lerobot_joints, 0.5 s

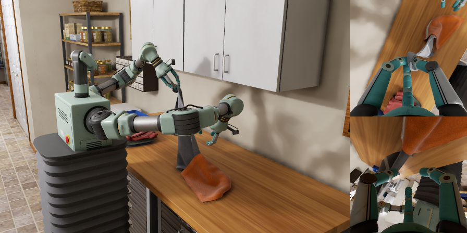R joints 111 61 -108 81 -71 96 -23, 510 -312 250, -1 65 -76, -99 -14 -11, 54, tips 0 -35 146, 31 17 146, -30 17 147. L joints 103 18 -56 98 -139 120 -91, 528 -13 431, 48 -39 -79, -64 -77 0, 0, tips 0 9 148, 6 -5 148, -4 -7 148. Torso joints 482. Base. Camera -417 -1452 765, 53 80 -28, 84 -55 1
{"right_j1.pos": 110.8, "right_j2.pos": 61.0, "right_j3.pos": -108.1, "right_j4.pos": 80.9, "right_j5.pos": -70.7, "right_j6.pos": 95.6, "right_j7.pos": -23.5, "right_grip.pos": 38, "right_thumb_x.pos": 0.0, "right_thumb_y.pos": -34.7, "right_thumb_z.pos": 146.5, "right_index_x.pos": 30.6, "right_index_y.pos": 17.5, "right_index_z.pos": 146.3, "right_middle_x.pos": -30.4, "right_middle_y.pos": 17.3, "right_middle_z.pos": 146.6, "left_j1.pos": 103.0, "left_j2.pos": 17.9, "left_j3.pos": -56.2, "left_j4.pos": 98.0, "left_j5.pos": -138.9, "left_j6.pos": 119.7, "left_j7.pos": -90.7, "left_grip.pos": 0, "left_thumb_x.pos": 0.0, "left_thumb_y.pos": 9.2, "left_thumb_z.pos": 148.0, "left_index_x.pos": 6.3, "left_index_y.pos": -4.5, "left_index_z.pos": 148.3, "left_middle_x.pos": -3.7, "left_middle_y.pos": -6.6, "left_middle_z.pos": 147.8, "t1.pos": 481.8, "forward.pos": 0.0, "left.pos": 0.0, "turn_left.pos": 0.0}

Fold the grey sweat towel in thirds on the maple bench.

{"right_j1.pos": 110.3, "right_j2.pos": 63.4, "right_j3.pos": -107.1, "right_j4.pos": 83.9, "right_j5.pos": -69.3, "right_j6.pos": 92.3, "right_j7.pos": -19.4, "right_grip.pos": 38, "right_thumb_x.pos": 0.0, "right_thumb_y.pos": -34.6, "right_thumb_z.pos": 146.5, "right_index_x.pos": 31.0, "right_index_y.pos": 17.0, "right_index_z.pos": 146.1, "right_middle_x.pos": -30.0, "right_middle_y.pos": 17.3, "right_middle_z.pos": 146.1, "left_j1.pos": 104.6, "left_j2.pos": 15.9, "left_j3.pos": -56.5, "left_j4.pos": 94.9, "left_j5.pos": -140.1, "left_j6.pos": 121.6, "left_j7.pos": -85.5, "left_grip.pos": 22, "left_thumb_x.pos": 0.0, "left_thumb_y.pos": -16.5, "left_thumb_z.pos": 132.3, "left_index_x.pos": -24.0, "left_index_y.pos": 13.5, "left_index_z.pos": 123.6, "left_middle_x.pos": 22.5, "left_middle_y.pos": 13.5, "left_middle_z.pos": 123.9, "t1.pos": 481.8, "forward.pos": 0.0, "left.pos": 0.1, "turn_left.pos": 0.0}
